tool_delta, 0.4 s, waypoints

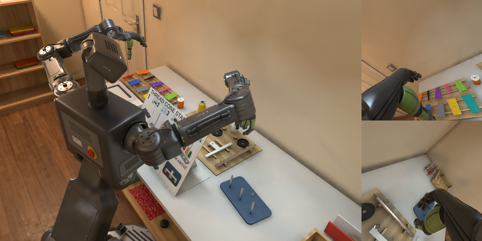R 287 824 1010, -16 98 -13, 70 2 -71, 28, tips 15 25 125, 24 68 125, 6 68 125, -10 40 66, -21 39 60. L -210 679 1459, 17 96 20, -62 26 -74, 96, tips 15 12 123, 21 -106 124, 4 -106 125, -13 -107 122, -28 -104 102. Base. Camera 1008, 2 61 79, 100 -2 0

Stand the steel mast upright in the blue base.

R528499618502499519499t500500500i500500500r500499500l500500500 L500500499 B500500500
